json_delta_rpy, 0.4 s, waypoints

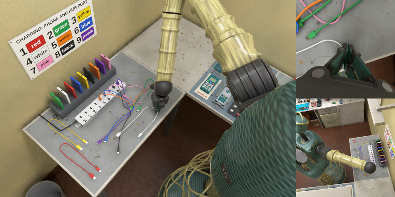R 252 -488 22, 1 -9 -100, -100 -3 -1, 2. Camera 506 108 1117, -17 -51 -84, -98 20 7

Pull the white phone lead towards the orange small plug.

{"arm": {"position": {"x": 0.2, "y": 0.5, "z": -0.4}, "rotation": {"roll": 0.0, "pitch": 0.0, "yaw": -0.5}, "grip": 0.12}}
